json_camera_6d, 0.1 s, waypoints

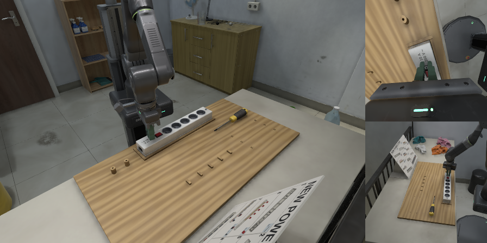R -116 51 772, 4 81 58, -46 -50 73, 8. Base. Camera 556, -3 -82 -58
{"arm": {"position": [-0.116, 0.051, 0.772], "rotation": [-0.889, 0.291, -0.354, -0.456, -0.502, 0.734], "gripper": 0.008}, "base": [0.000, 0.000, 0.000]}

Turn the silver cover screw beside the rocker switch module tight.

{"arm": {"position": [-0.116, 0.049, 0.775], "rotation": [-0.998, 0.051, -0.023, -0.048, -0.576, 0.816], "gripper": 0.000}, "base": [0.000, 0.000, 0.000]}
